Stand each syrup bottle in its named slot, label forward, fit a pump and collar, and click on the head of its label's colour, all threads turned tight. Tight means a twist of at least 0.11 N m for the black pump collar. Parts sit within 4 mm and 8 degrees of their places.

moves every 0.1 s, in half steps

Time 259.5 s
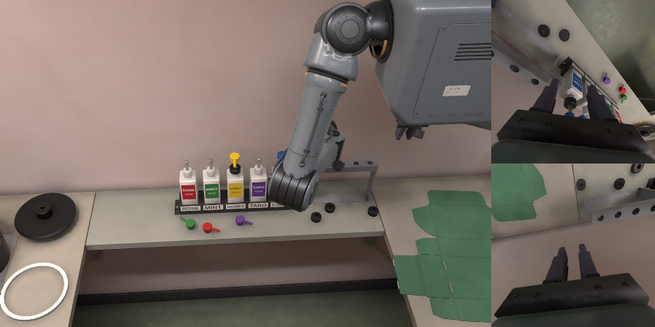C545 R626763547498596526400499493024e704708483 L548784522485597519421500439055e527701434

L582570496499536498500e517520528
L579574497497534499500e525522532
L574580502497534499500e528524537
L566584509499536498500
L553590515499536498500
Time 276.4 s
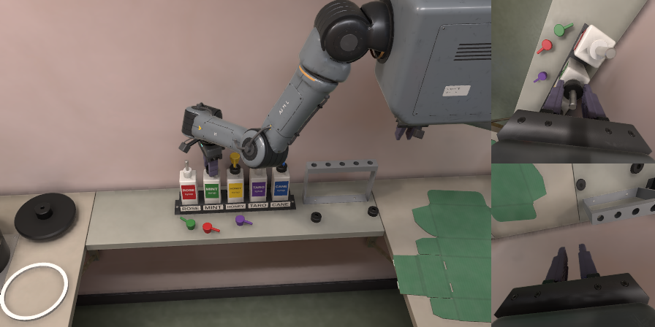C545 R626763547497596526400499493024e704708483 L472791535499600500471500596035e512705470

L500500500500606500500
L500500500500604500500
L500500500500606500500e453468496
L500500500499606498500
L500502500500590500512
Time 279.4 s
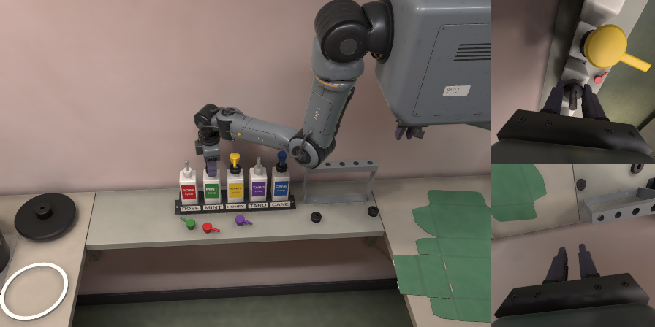C545 R626763547498596526400499493024e704708483 L472791535500600500510500401035e543714482

L499500498500610500500
L499500498500610500500
L497500499498610501500
L498500501498610501500
L497500499498610501500
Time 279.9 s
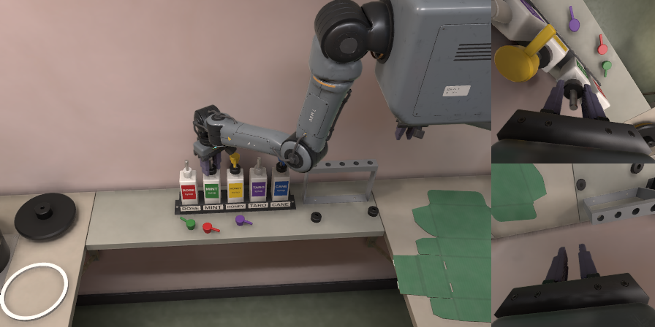C545 R626763547498596526400499493024e704708483 L472791535500600500419500441035e537714478

L499500498499610503500
L500500500501612502500
L499502498500612500500
L499502498498612501500
L499502498498614501500
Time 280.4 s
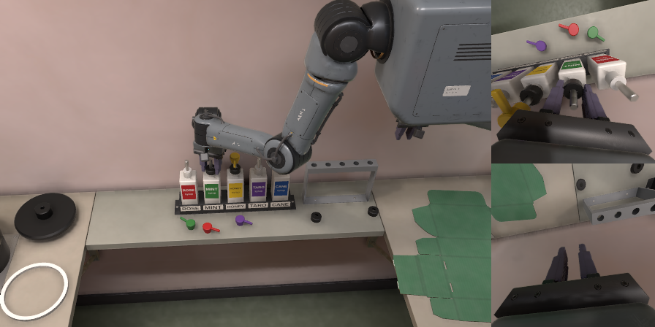C545 R626763547498596526400499493024e704708483 L472791535500600500408500539036e527711473

L498502501498612501500
L498500501500612500500
L497500499500612500500
L497500499500612500500
L500500500500614500500
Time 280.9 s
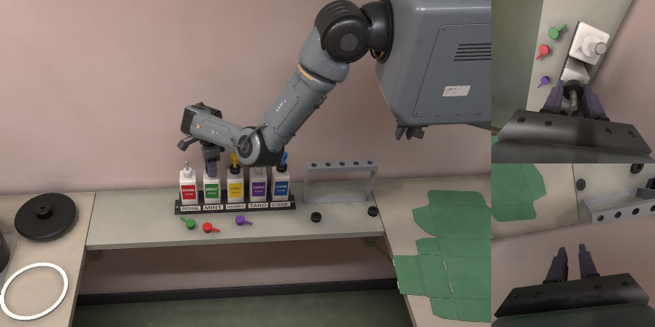C545 R626763547498596526400499493024e704708483 L472791535500600500487500599036e509704469

L500500500500612500500
L500500500500612500500e451466496
L502500499499612498500
L502500499499604498500
L499500498498566501500
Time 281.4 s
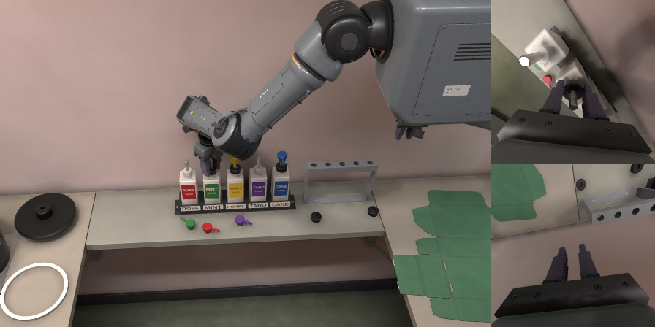C545 R626763548498596526400499493024e704708483 L472791535500600500574500567036e495695468

L499500498500526500500
hold
hold
L500500500498500501514
hold
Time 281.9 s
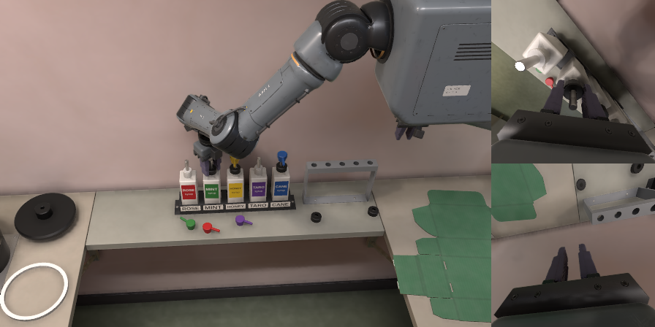C545 R626763547498596526400499493024e704708483 L472791535500600500577500563035e494693468

hold
hold
hold
hold
L501494502
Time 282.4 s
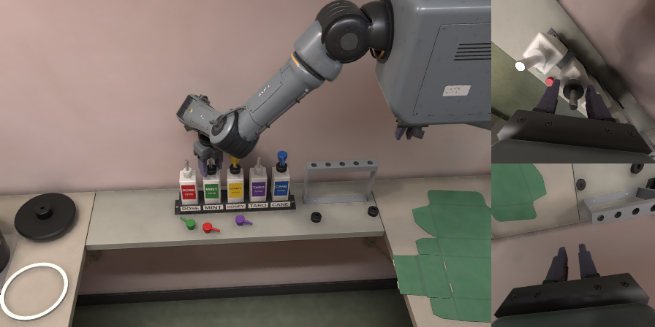C545 R626763547498596526400499493024e704708483 L472791535500600500577501563049e494693469

L500466500e497498490
L500438494500498500506e493492477
L509436462500484500500e496488447
L523450426500470500500e489472418
L544464413500462500500e482454407
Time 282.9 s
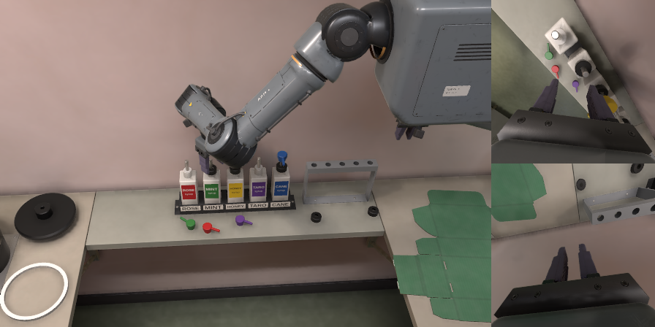C545 R626763547498597526400499493024e703708483 L476777524499600500567501574055e492690457

L561470420499462498500e480446416
L578480434499462498500e487450431
L589488441499462498500e509476441
L596496452499462498500
L599504461500462500500
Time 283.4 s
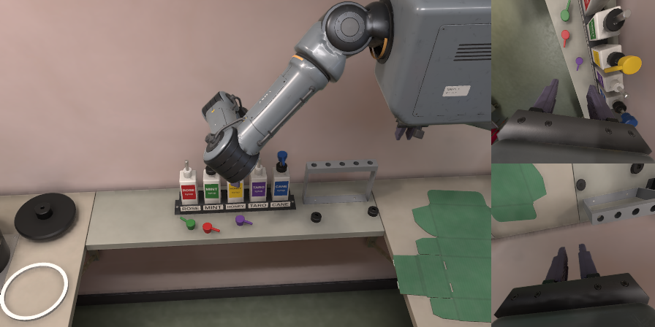C545 R626763547498597526400499493024e703708483 L499773508500600500536500593055e493682438

L601510473500462500500
L602518479500462500500
L602524485500462500500e570536474
L601530490499462498500e575536477
L599536497499462498500e567532481
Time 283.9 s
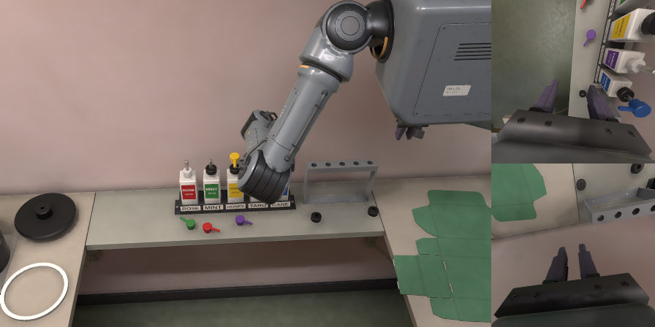C545 R626763547498596526400499493024e704708483 L527780503500600500500500600055e510690430

L593542503500462500500e551524490
L591550510500464500500e532520503
L586558515502464499500e517522520
L578564522503462501500
L569570527501462502500
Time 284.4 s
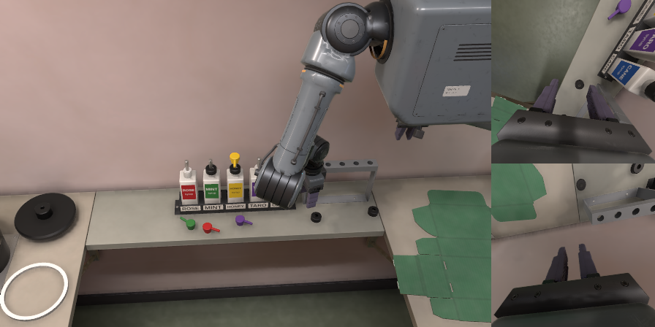C545 R626763547498596526400499493024e704708484 L551795507499600499465500594055e519698434

L560576532500462500500
L551582537502462499500
L538588541502462499500
L526588542502464499500
L514578540500468500500
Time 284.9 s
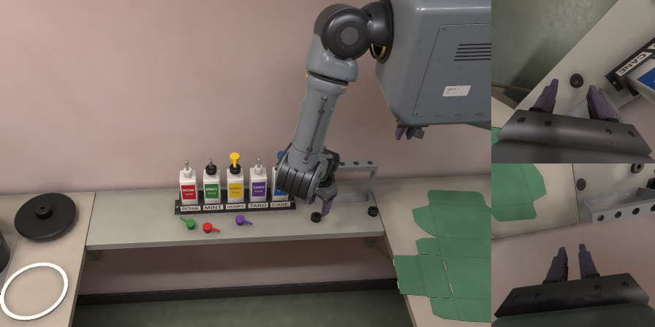C545 R626763547498596526400499493024e704708484 L562819518500600500435500576055e531709450

L506562532500466500500
L501534518502440499500
L499510504502410499500
L499502496500394500500
L499500498501398502500
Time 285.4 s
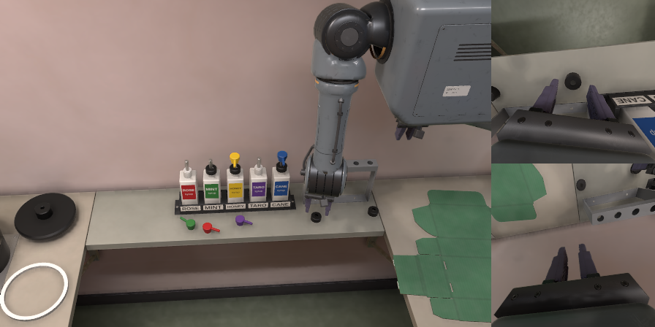C545 R626763547498596526400499493024e704708483 L562826521500600500401500511055e548712454

L500500500501438502500
L500500500500480500500
L496498501
hold
L500504500
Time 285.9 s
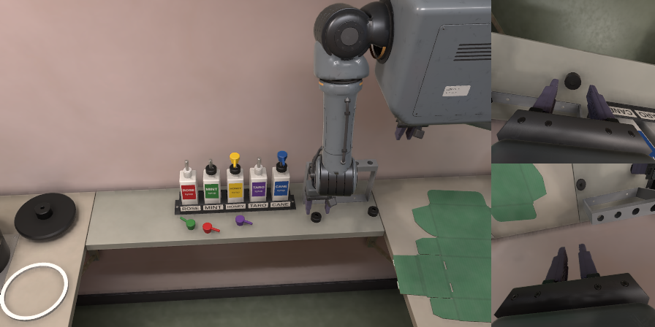C545 R626763547498596526400499493024e704708483 L562825521500600500400500493055e554711453

L500526500
L499544503
L499542503
L501530502
L502516499
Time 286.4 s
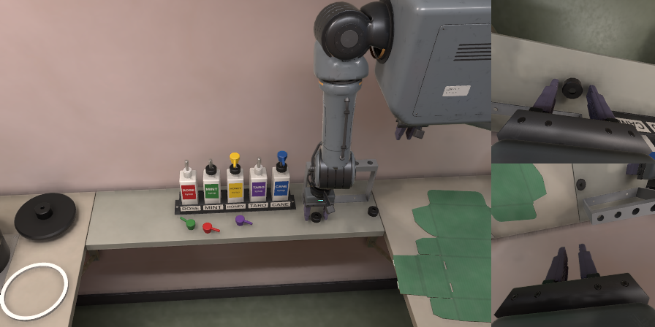C545 R626763547498596526400499493024e704708483 L562835521500600500400500493055e554713460

hold
hold
L500498500500500500460
L500500500500500500460
L500500500500500500460
L500500500
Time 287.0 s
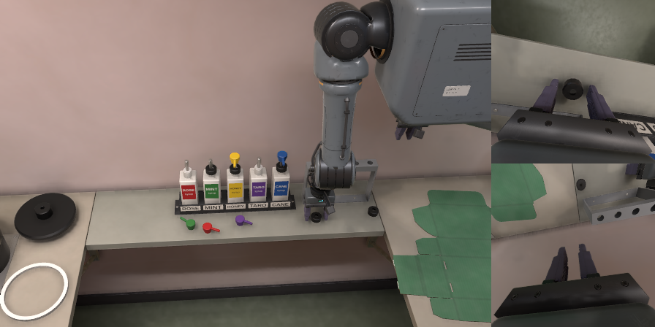C545 R626763547498596526400499493024e704708483 L562835521500600500400500493053e554713460

hold
L499500498500500500460
L500500500500500500490
L500500500500500500490
L500496500500500500490
L500482500
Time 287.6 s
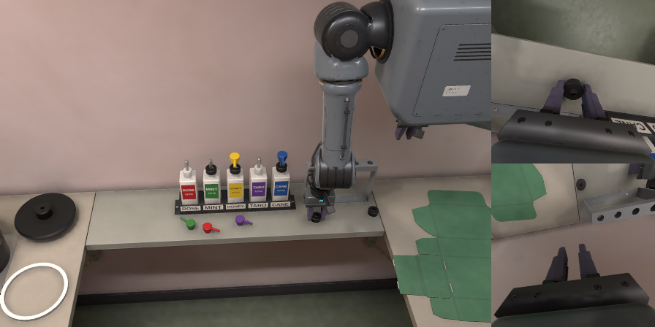C545 R626763547498596526400499493024e704708483 L562834521500600500400500493036e554713460

L496464495
L482448470
L462442445
L441440443
L423438461
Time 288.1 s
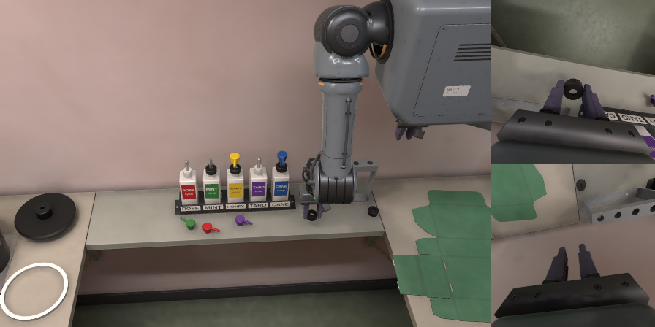C545 R626763547498597526400499493024e703708483 L554821512500600500400500493036e551708442

L414440478e495476451
L409442484e502482466
L409446490e506488479
L406448495e512496492
L406448500e519504509
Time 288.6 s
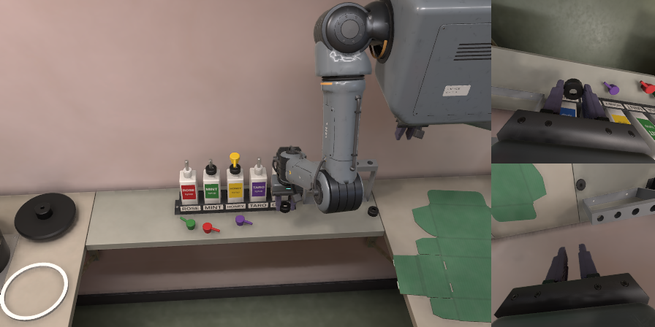C545 R626763547497596526400499493024e704708483 L530805508500600500400500494036e552704434

L405448504e522512525
L406450506e521520542
L405452511e520526557
L405454512499492503500e515528575
L404454515498484501500e506528586
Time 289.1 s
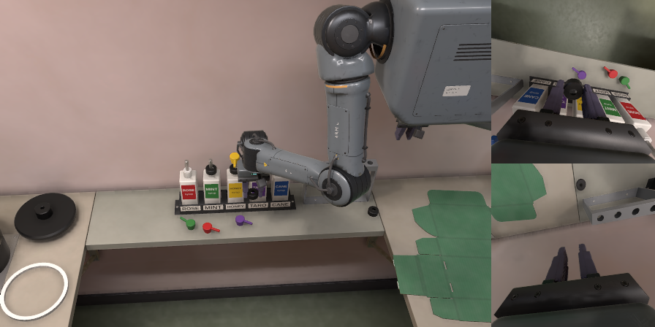C545 R626763547498596526400499493024e704708483 L504791510500600500400500491036e558709447

L403456517500478500500e493526594
L403458519500472500500
L405460523498470501500
L404460528498470501500
L403462532499470503500
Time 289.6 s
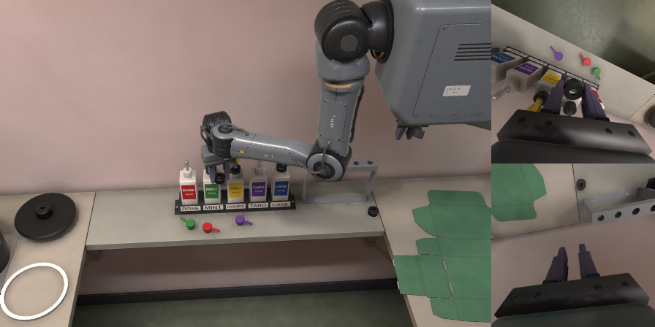C545 R626763547498596526400499493024e704708483 L478780516500600500406500467036e551714472

L405468538501470502500
L408476549500472500500
L418484559500472500500
L441496560501476502500
L464510553501474502500
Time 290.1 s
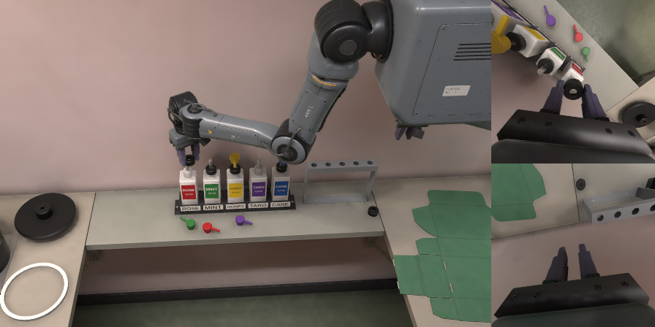C545 R626763547497596526400499493024e704708483 L455774530500600500418500443036e530712484

L485510532501444502500
L495502512501410502500
L503502501500394500500
L502500499500392500500
L500500500500392500500
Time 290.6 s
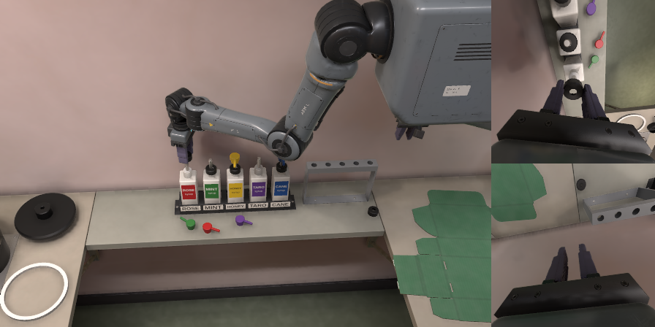C545 R626763547498596526400499493024e704708483 L453775534500600500484500401036e529711486

L502500499500400500500
L502500499500438500500
L500500500501478502500
hold
hold
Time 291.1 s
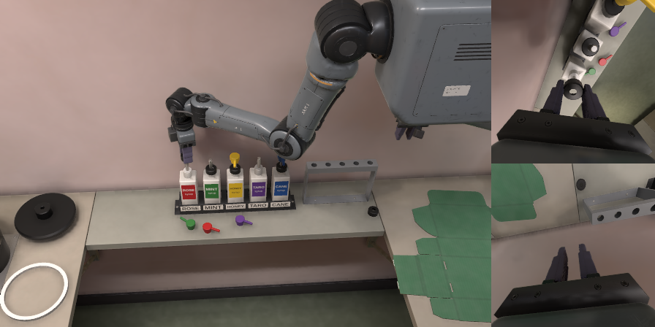C545 R626763547498596526400499493024e704708483 L453776534499600500533500406036e530711487

L499506496
L498512494499502498500
L499522496
L498530501
L500542500
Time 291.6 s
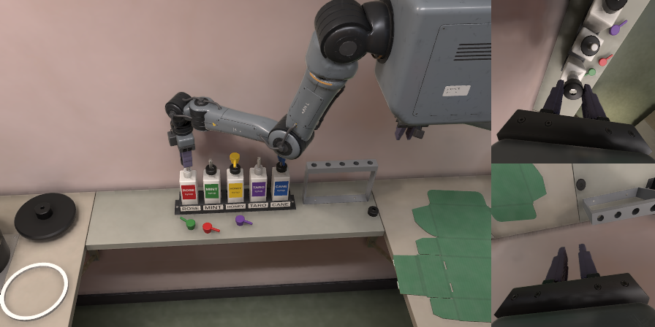C545 R626763547498596526400499493024e704708483 L453780533500600500532500405036e530711488

L500550500
L498546501
L498532501501506502500
L500516500501546502500
L502506499500588500500
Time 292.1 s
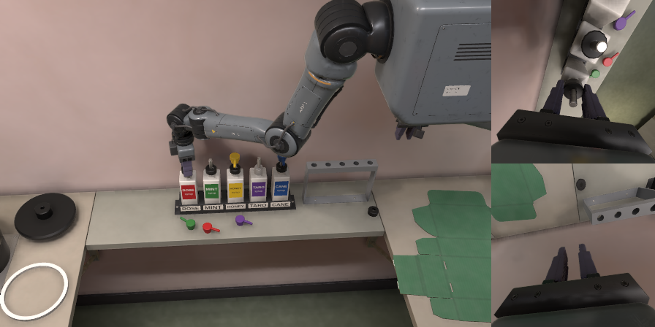C545 R626763548498596526400499493024e704708483 L453790534500600500518500402036e527710488

L501504497500606500500
L501504497500610500500
L501504497500610500500e466492477
L501504497500610500500
L501504497500610500500
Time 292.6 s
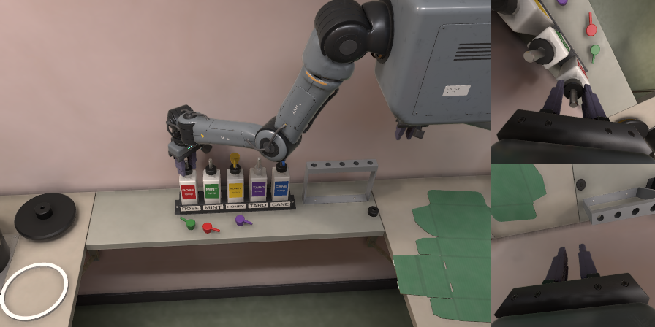C545 R626763547497596526400499493024e704708483 L453790534500600501426500433036e520709482

L501504497498610501500
L501504497498610501500
L501504497500610500500
L501504497500610500500
L501504497498610501500
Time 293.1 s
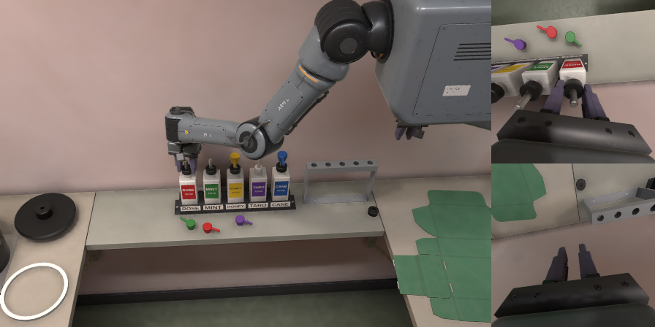C545 R626763547497596526400499493024e704708483 L453790534500600500404500530036e508703478

L501504497498610501500
L501504497500610500500
L501504496500610500500e460474493
L501504497500610500500
L501504497498608501500
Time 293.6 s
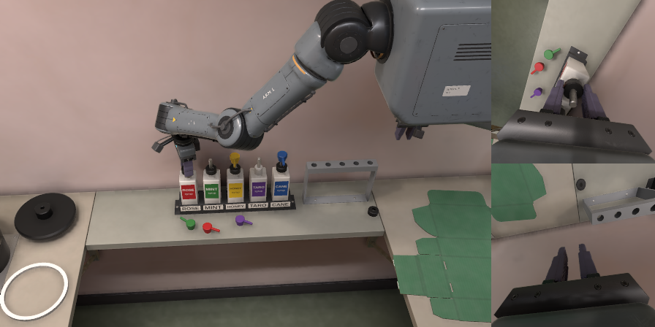C545 R626763547498596526400499493024e704708483 L453790534500600500477500597036e496695476

L501504497500610500500
L501504497500610500500e473474500
L501504497500610500500
L499504498500610500500
L499504498500594500512
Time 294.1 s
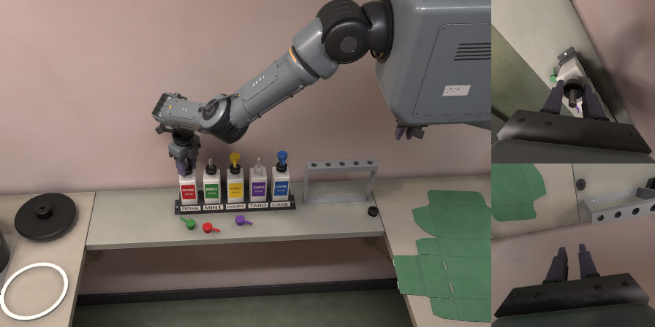C545 R626763547498596526400499493024e704708483 L453790534500600500572500570036e487687476

L501504497500520500500
L501504497498442501500e518520497
L501504497498406501500
L503502501500398500500
L499500503501398502500
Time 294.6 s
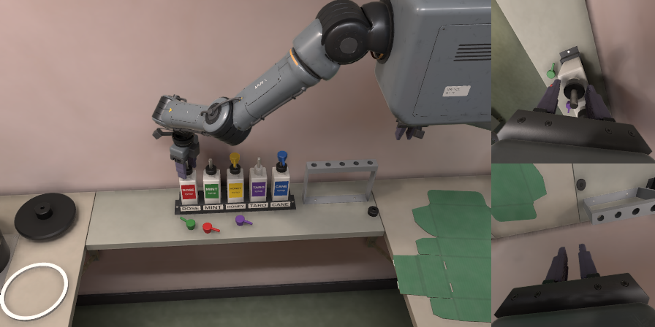C545 R626763547498596526400499493024e704708483 L453791533501600500536500593048e490691476

L500500500501398502500e533528498
L500500500500398500500
L502502499500400500500
L501500502498400501500e537530503
L500500500498398501500
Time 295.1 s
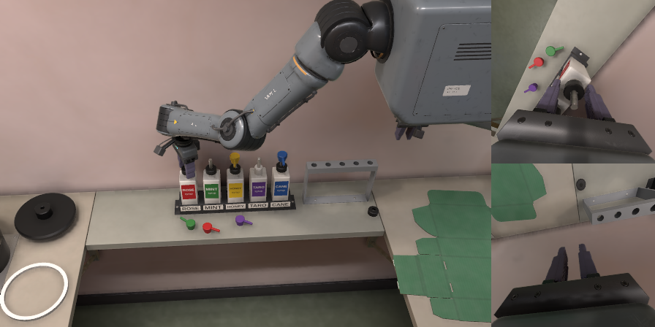C545 R626763547498596526400499493024e704708483 L453791533500600500444500583048e499698477

L500500500500398500500
L498500501501400502500
L500500500501400502500
L500500500500398500500
L500500500500398500500e549522516
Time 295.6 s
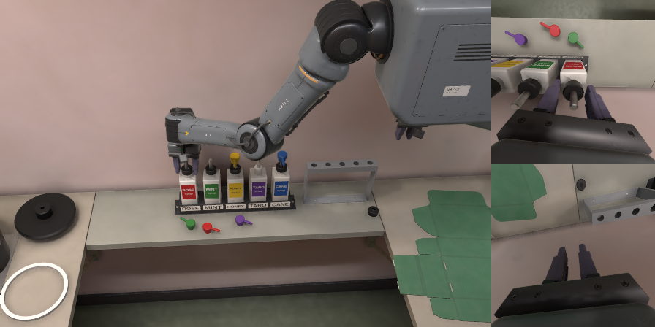C545 R626763547498596526400499493024e704708483 L453791533500600500400500500048e510705479

L501500502498400501500
L503502501498400501500
L498500501499400503500
L500500500501400502500
L500500500500400500500
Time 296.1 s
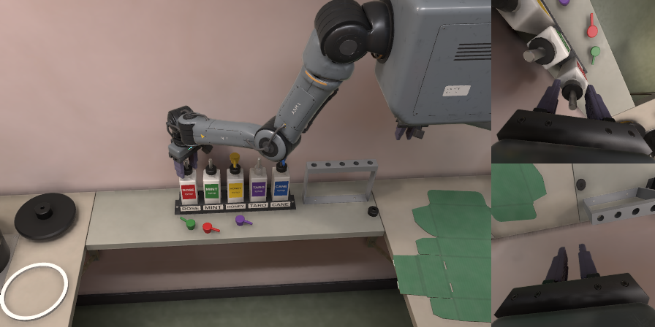C545 R626763547498596526400499493024e704708483 L453791533500600500444500417048e522709483

L500500500500400500500
L498500501499400503500
L500500500498400501500
L500500500500400500460
L500500500501400502460
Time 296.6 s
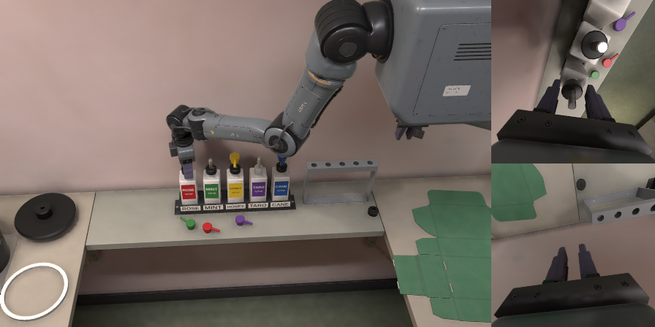C545 R626763547498596526400499493024e704708483 L453791533501600500536500407048e528710489

L500500500498406501460
L500500500498442501500
hold
L499500498500498500463
hold
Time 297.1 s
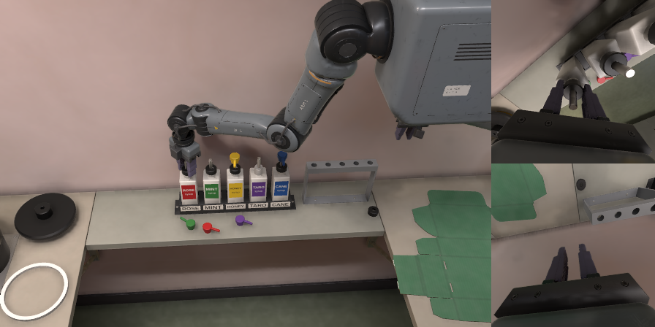C545 R626763547498596526400499493024e704708483 L453791533500600500573500432036e529710493

L500500500
hold
hold
L500500500500546500500
L500502500500590500500
L499502498500606500500
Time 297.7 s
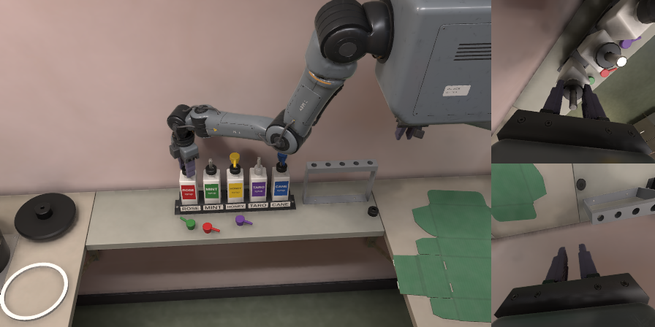C545 R626763547498596526400499493024e704708483 L453791533500600500547499412036e528710490

L500502500500608500500
L500502500500608500500
L499502498500606500500
L499502498502606499500
L499502498501606497500
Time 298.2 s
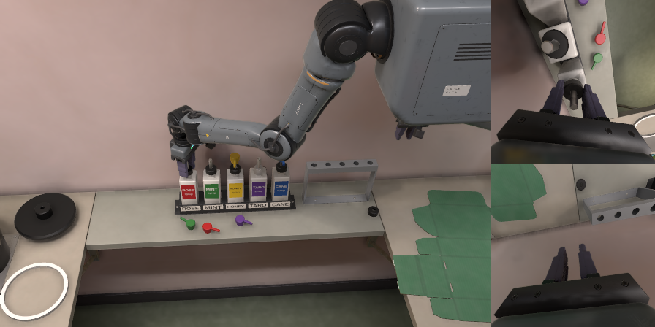C545 R626763547498596526400499493024e704708483 L453791533500600500450500413036e523710484

L500502500500608500500e458488479
L500502500500608500500
L499502498499606498500
L499502498499606498500
L500502500500606500500
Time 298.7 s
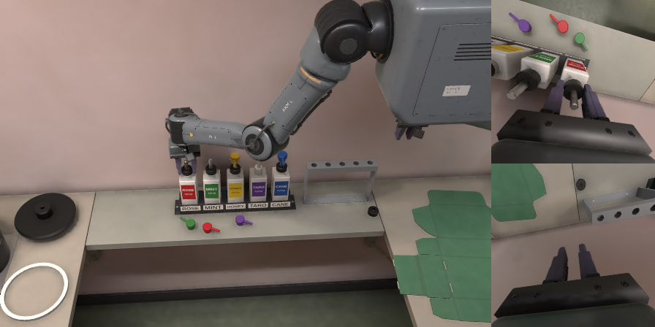C545 R626763547498596526400499493024e704708483 L453791534500600500400500498036e511705479

L500502500500606500500
L499502498500606500500
L499502498500606500500
L501502497498606501500e461474495
L501502497498606501500
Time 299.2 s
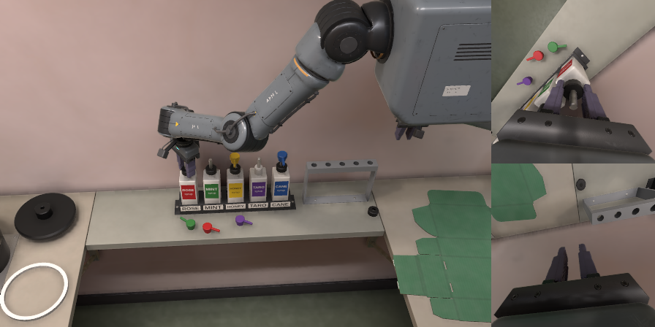C545 R626763547497596526400499493024e704708483 L453791534500600500446500584036e499698476

L500502500498606501500
L499502498497606499500
L499502498497604499500e472474504
L501502497498606501500
L501502497498606501500
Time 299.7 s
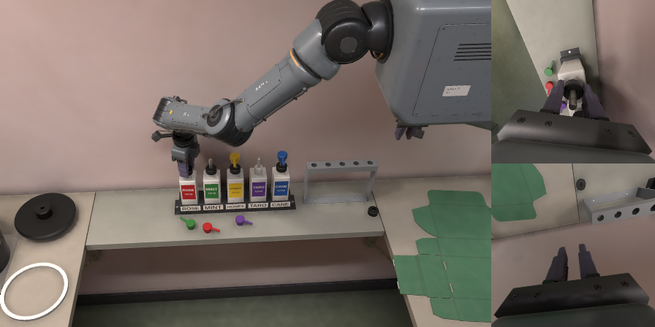C545 R626763547498596526400499493024e704708483 L453791534500600501542499591036e490690476

L499502498498590501512
L499502498498516501500
L500500500498434501500e520520502
L500500500498396501500
L500502500498388501500
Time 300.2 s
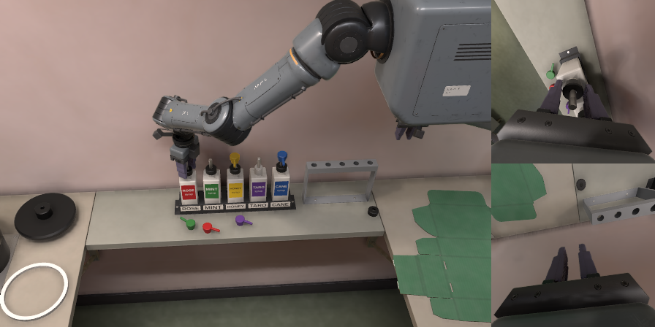C545 R627763547498596526400499493024e704708483 L453791533500600500536500593048e490691476

L499500503500390500500
L501500502500390500500e536532501
L500500500498392501500
L501500502498392501500
L499498503501392502500
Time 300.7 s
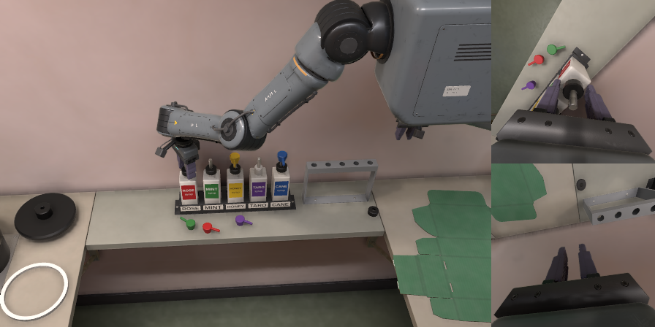C545 R626763547498596526400499493024e704708483 L453791533500600500438501578048e499698477

L500500500501392502500e549532504
L501502497500392500500
L502502499500392500500
L498500501498392501500
L500500500498392501500
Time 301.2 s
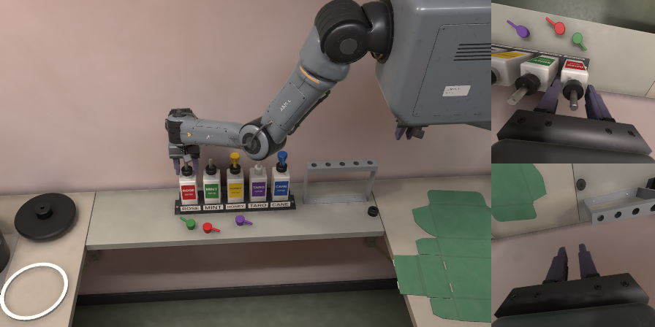C545 R626763547498596526400499493024e704708483 L453792533501600500401501486048e512706480

L501500502501392502500
L500500500501392502500
L500500500500392500500
L499500503498394501500
L498500501498392501500
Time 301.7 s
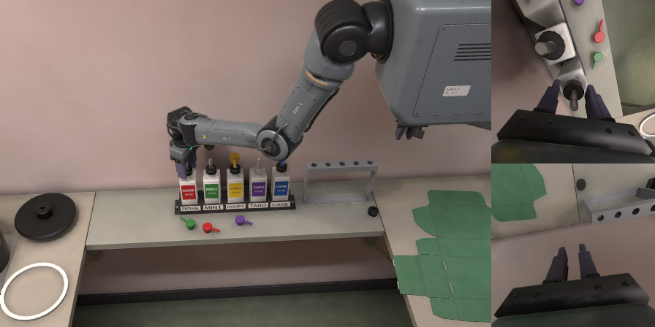C545 R626763547498596526400499493024e704708483 L453791533501600500462500408048e523710485

L500500500499392503460
L500500500499394503460
L500500500501408502460
L500500500500484500500
L499500498500566500460
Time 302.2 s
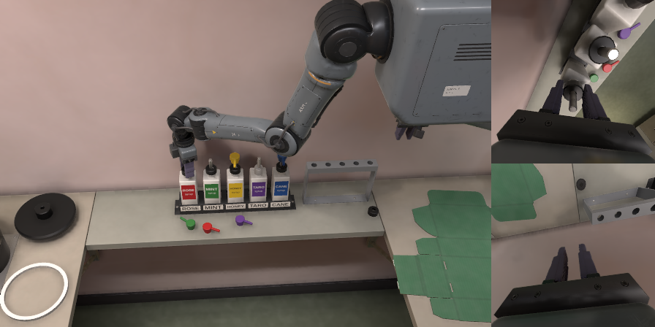C545 R627763548498596526400499493024e704708483 L453791534500600500535500406036e527710489

L497500497500604500490
L497500499498610501490
L498500501498612501490
L497500499500612500500
L499500498500612500500
